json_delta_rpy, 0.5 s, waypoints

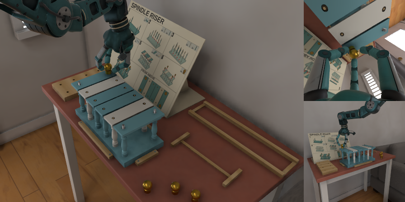R 579 9 169, -4 38 -92, -10 92 38, 33, tips 0 -25 152, 22 13 152, -21 12 152. Base. Camera -227 -509 763, 72 32 -62, 41 -91 1

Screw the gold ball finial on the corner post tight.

{"arm": {"position": {"x": 1.2, "y": 1.1, "z": -0.3}, "rotation": {"roll": 0.0, "pitch": -0.2, "yaw": 53.3}, "grip": 0.22, "thumb": {"thumb_x": 0.0, "thumb_y": 0.2, "thumb_z": 0.1}, "index": {"index_x": -0.1, "index_y": 0.4, "index_z": -0.1}, "middle": {"middle_x": 0.4, "middle_y": -0.7, "middle_z": 0.2}}, "base": {"forward": 0.1, "left": 0.0, "turn_left": 0.0}}
